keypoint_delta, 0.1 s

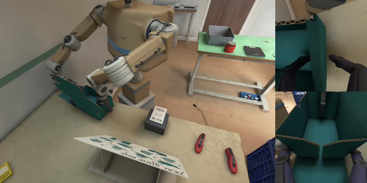R -429 692 653, 70 59 -41, -51 0 -86, 126, tips 0 -80 143, 0 79 143. L -244 705 542, -11 99 9, 84 14 -52, 38, tips 0 28 138, 0 -27 142. Base. Camera 735, -2 70 71, 100 3 0

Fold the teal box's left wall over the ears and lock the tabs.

R500501501498501495502500503t500511504i500484506 L498504500496497505521504490t500500500i500505499
